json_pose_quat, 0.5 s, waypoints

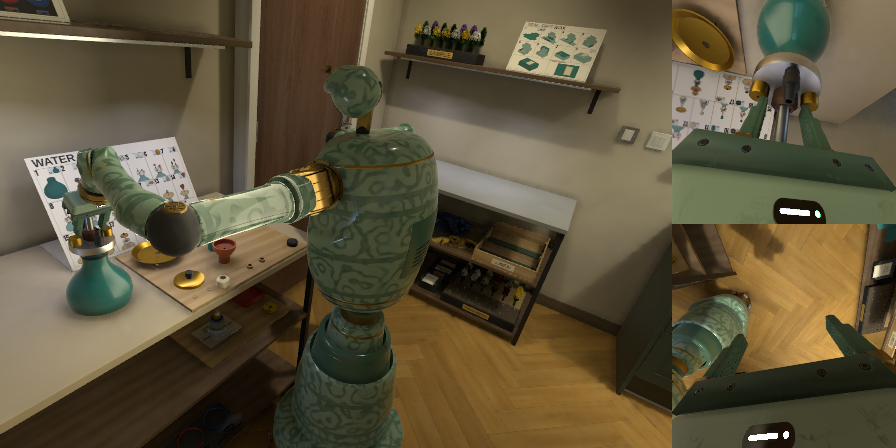R 192 -568 175, 0 0 -100, 0 -100 0, 110. L 519 513 219, 47 -2 -88, 5 100 0, 45. Base. Camera -384 918 716, 44 -78 -44, -83 -54 13
{"right": {"position": [0.192, -0.568, 0.175], "rotation": [0.000, -1.000, 0.000, 0.000], "gripper": 0.110}, "left": {"position": [0.519, 0.513, 0.219], "rotation": [0.243, 0.022, 0.970, -0.004], "gripper": 0.045}, "base": [0.000, 0.000, 0.000]}

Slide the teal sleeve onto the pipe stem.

{"left": {"position": [0.487, 0.501, 0.272]}}
